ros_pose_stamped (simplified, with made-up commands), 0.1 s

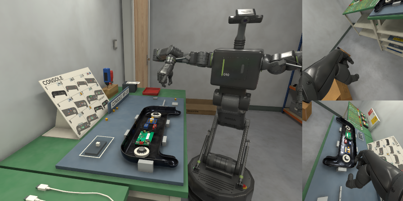R 415 -309 167, 0 0 -100, 100 0 0, 25, tips 17 19 106, 16 74 108, 6 43 74, -10 40 66, -22 39 59. L 423 310 167, 0 0 -100, -100 0 0, 24, tips 15 -20 125, 15 -74 126, 6 -44 74, -10 -40 66, -21 -39 59. Base. Camera 1334 153 428, -80 -50 -32, -53 85 1
right_pose: {position: {x: 0.4152, y: -0.3087, z: 0.1670}, orientation: {x: 0.709, y: 0.706, z: 0.002, w: 0.002}}
right_gripper: {position: 0.0246}
right_thumb: {thumb_x: 0.0168, thumb_y: 0.0192, thumb_z: 0.1065}
right_index: {index_x: 0.0164, index_y: 0.0743, index_z: 0.1077}
right_middle: {middle_x: 0.0060, middle_y: 0.0434, middle_z: 0.0744}
right_ring: {ring_x: -0.0097, ring_y: 0.0403, ring_z: 0.0659}
right_little: {little_x: -0.0217, little_y: 0.0395, little_z: 0.0593}
left_pose: {position: {x: 0.4225, y: 0.3104, z: 0.1673}, orientation: {x: 0.708, y: -0.706, z: -0.002, w: 0.001}}
left_gripper: {position: 0.0243}
left_thumb: {thumb_x: 0.0148, thumb_y: -0.0196, thumb_z: 0.1246}
left_index: {index_x: 0.0149, index_y: -0.0738, index_z: 0.1259}
left_middle: {middle_x: 0.0065, middle_y: -0.0441, middle_z: 0.0745}
left_ring: {ring_x: -0.0097, ring_y: -0.0398, ring_z: 0.0657}
left_little: {little_x: -0.0214, little_y: -0.0392, little_z: 0.0595}
base: {forward: 0.0000, left: 0.0000, turn_left: 0.000}

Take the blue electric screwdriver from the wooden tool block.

right_pose: {position: {x: 0.4153, y: -0.3085, z: 0.1670}, orientation: {x: 0.709, y: 0.706, z: 0.002, w: 0.001}}
right_gripper: {position: 0.0359}
right_thumb: {thumb_x: 0.0178, thumb_y: 0.0102, thumb_z: 0.1195}
right_index: {index_x: 0.0164, index_y: 0.0873, index_z: 0.1227}
right_middle: {middle_x: 0.0050, middle_y: 0.0454, middle_z: 0.0954}
right_ring: {ring_x: -0.0097, ring_y: 0.0383, ring_z: 0.0779}
right_little: {little_x: -0.0207, little_y: 0.0375, little_z: 0.0653}
left_pose: {position: {x: 0.4227, y: 0.3104, z: 0.1673}, orientation: {x: 0.708, y: -0.707, z: -0.003, w: 0.001}}
left_gripper: {position: 0.0245}
left_thumb: {thumb_x: 0.0149, thumb_y: -0.0191, thumb_z: 0.1246}
left_index: {index_x: 0.0148, index_y: -0.0739, index_z: 0.1259}
left_middle: {middle_x: 0.0064, middle_y: -0.0440, middle_z: 0.0745}
left_ring: {ring_x: -0.0098, ring_y: -0.0400, ring_z: 0.0651}
left_little: {little_x: -0.0213, little_y: -0.0392, little_z: 0.0587}
